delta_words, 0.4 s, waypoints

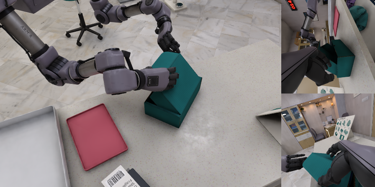R 40 543 578, 17 59 79, 98 -4 -18, 74, tips 15 2 125, 25 91 125, 5 91 125, -15 92 122, -38 92 108. L 117 607 762, 62 50 -60, 58 22 79, 22, tips 15 -28 124, 22 -65 125, 5 -65 125, -12 -66 121, -32 -67 109. Base. Camera 1487, -5 75 66, 100 6 0

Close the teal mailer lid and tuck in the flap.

R down 20 tipnear 6 tipright 11 close 7t500506500i500495500m500498500r500499500l500498501 L right 20 up 5 near 10 tipaway 4 ccw 2 tipleft 14 close 1t500500500i500501500m500501500r500501500l500500500 B500500500
